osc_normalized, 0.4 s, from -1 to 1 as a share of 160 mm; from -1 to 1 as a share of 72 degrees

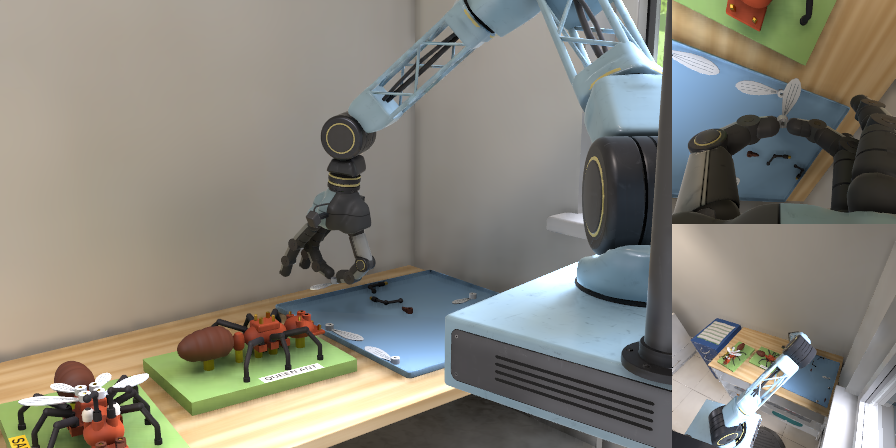R 752 -184 886, 14 2 -99, 98 14 14, 8, tips 0 -18 158, 30 95 176, 0 14 160, -30 95 176. Camera -353 921 1361, 69 -69 -23, -71 -70 -2

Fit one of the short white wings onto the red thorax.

[-0.138, 0.679, 0.124, -0.001, -0.004, 0.128, 1.00, 0.000, 0.000, 0.000, 0.000, 0.000, 0.000, 0.000, 0.000, 0.000, 0.000, 0.000, 0.000]
